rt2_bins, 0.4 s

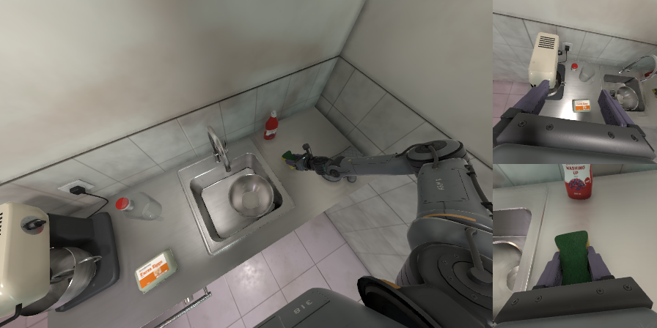R 496 -455 965, 69 14 -71, 20 -98 0, 47. L 273 513 1493, 71 -9 -70, -7 -100 5, 94. Base. Head -27 63. Camera 216 -28 1786, 40 -20 -89, -45 -89 0

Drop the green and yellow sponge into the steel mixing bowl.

0 114 189 147 126 143 127 136 128 128 128 128 128 128 0 128 128 128 128 128
